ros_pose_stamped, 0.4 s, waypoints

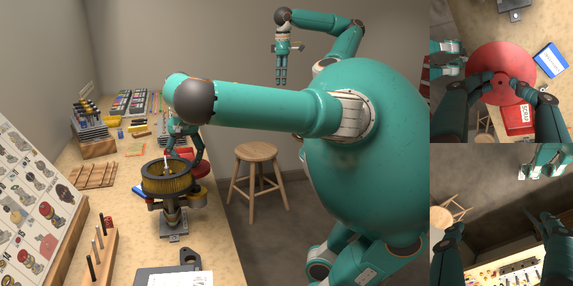R 248 -401 1081, 0 0 -100, 0 100 0, 126, tips 0 -75 146, 12 74 147, -12 74 147. L 481 141 944, -1 0 -100, 99 15 -1, 25, tips 0 21 145, 12 -20 146, -12 -22 147. Base. Camera 125 1020 1374, 27 -89 -37, -96 -26 -6
right_pose: {position: {x: 0.2477, y: -0.4011, z: 1.0813}, orientation: {x: 0.000, y: -1.000, z: 0.002, w: 0.000}}
right_gripper: {position: 0.1261}
right_thumb: {thumb_x: 0.0000, thumb_y: -0.0749, thumb_z: 0.1456}
right_index: {index_x: 0.0115, index_y: 0.0736, index_z: 0.1467}
right_middle: {middle_x: -0.0115, middle_y: 0.0736, middle_z: 0.1467}
left_pose: {position: {x: 0.4812, y: 0.1407, z: 0.9440}, orientation: {x: -0.653, y: -0.757, z: 0.001, w: 0.005}}
left_gripper: {position: 0.0253}
left_thumb: {thumb_x: 0.0000, thumb_y: 0.0215, thumb_z: 0.1449}
left_index: {index_x: 0.0115, index_y: -0.0201, index_z: 0.1464}
left_middle: {middle_x: -0.0115, middle_y: -0.0217, middle_z: 0.1466}
base: {forward: 0.0000, left: 0.0000, turn_left: 0.000}

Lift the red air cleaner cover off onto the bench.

right_pose: {position: {x: 0.2475, y: -0.4011, z: 1.0816}, orientation: {x: 0.000, y: -1.000, z: 0.001, w: 0.000}}
left_pose: {position: {x: 0.4818, y: 0.1402, z: 0.8868}, orientation: {x: -0.653, y: -0.758, z: 0.001, w: 0.003}}
left_gripper: {position: 0.0103}
left_thumb: {thumb_x: 0.0000, thumb_y: 0.0008, thumb_z: 0.1370}
left_index: {index_x: 0.0115, index_y: -0.0044, index_z: 0.1413}
left_middle: {middle_x: -0.0115, middle_y: -0.0038, middle_z: 0.1406}
base: {forward: 0.0001, left: 0.0000, turn_left: 0.000}
